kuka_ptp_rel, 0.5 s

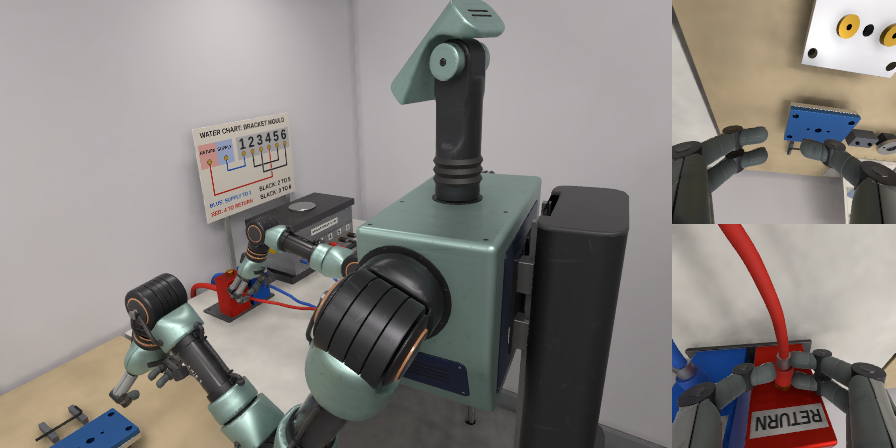R joints 49 1 55 5 -82 -87, 740 -232 64, 38 7 -92, 5 99 10, 11, tips 0 -15 129, 12 12 130, -12 14 131. L joints 24 -4 115 -3 -113 -91, 563 221 143, 43 -1 -90, 1 100 -1, 30, tips 0 24 129, 12 -23 130, -12 -23 130. Torso joints 732. Base. Camera -123 605 689, 50 -80 -34, -85 -52 -6

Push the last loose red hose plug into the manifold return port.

R: PTP_REL {A1 0.41, A2 0.08, A3 -1.07, A4 0.08, A5 0.53, A6 -0.10}
R: GRIP(20.5)
R: SET_thumb({thumb_x 0.0, thumb_y -17.5, thumb_z 7.4})
R: SET_index({index_x 0.0, index_y 14.4, index_z 5.4})
R: SET_middle({middle_x 0.0, middle_y 15.9, middle_z 6.2})
L: PTP_REL {A1 0.20, A2 0.00, A3 -0.56, A4 0.00, A5 0.24, A6 0.03}
L: GRIP(30.6)
SET_base({forward -0.7, left 0.1, turn_left -0.05})
